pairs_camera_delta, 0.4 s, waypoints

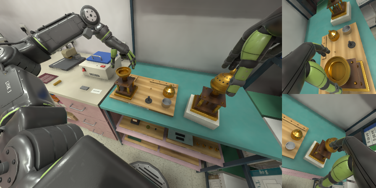R 211 -44 223, 0 69 72, 50 -62 60, 96, tips 15 -12 123, 21 106 124, 4 106 125, -13 107 122, -28 104 102. L -95 -148 498, 0 69 72, -100 0 0, 94, tips 15 7 124, 24 -101 125, 6 -101 125, -10 -40 66, -21 -39 59. Camera 1327, 0 -69 -72

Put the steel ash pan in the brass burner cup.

R: position x=+0 y=+0 z=+0 rotation rx=+0.1 ry=+0.0 rz=+0.0 | L: position x=+0 y=-2 z=-3 rotation rx=-0.1 ry=+0.1 rz=+0.3 grip=-1 thumb thumb_x=+0 thumb_y=+0 thumb_z=+0 index index_x=+0 index_y=+1 index_z=+0 middle middle_x=+0 middle_y=+0 middle_z=+0 ring ring_x=+0 ring_y=+0 ring_z=+0 little little_x=+0 little_y=+0 little_z=+0
